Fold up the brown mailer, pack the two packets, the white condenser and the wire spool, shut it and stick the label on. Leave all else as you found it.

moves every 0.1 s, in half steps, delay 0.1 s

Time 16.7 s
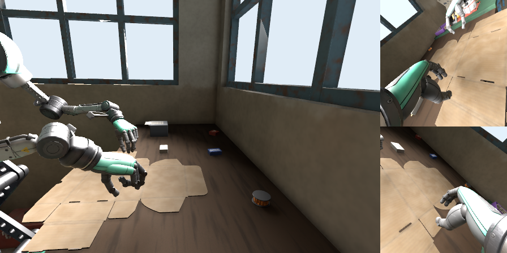C514 R460568363504597522583484553040t515519624i524574625m506574625r490540566l478539560e362530300 L434569435520596482428527564040t515481625i524426625m506426625r490460566l478461560e331535483

R528512575526470522500 L413470437485504487500
R521544558521476518500 L413476433483506487500
R513562539515484511500 L415480431481506484500
R505548518508492505500 L416488427481506482500
L418496423481506482500
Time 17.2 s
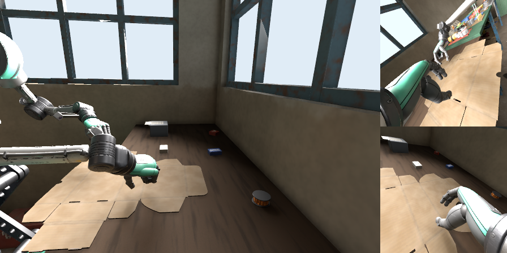C514 R465575379482590539572486568040t515519624i524574625m506574625r490540566l478539560e377523321 L413562417532589468436545562040t515481625i524426625m506426625r490460566l478461560e310537486

L422508421481506482500
L426518420481506482500
L434528418481506482500e470492498
L442532419479506482500e520482530
L457534434483506485500e583464565
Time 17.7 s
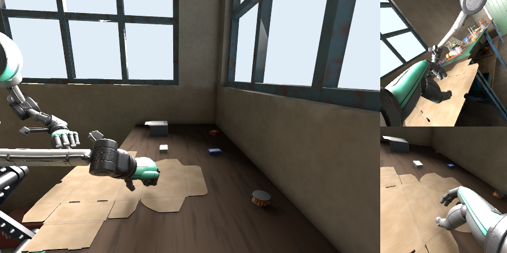C514 R465576379482590539572485568040t515519624i524574625m506574625r490540566l478539560e378522323 L394566395543576452448565556040t515481625i524426625m506426625r490460566l478461560e295536482

L473538462491502491500e603462565
L482532474493502493500e581476535
L482530472493502493500e554496506
L483530462493504491500
L502544456493504491500
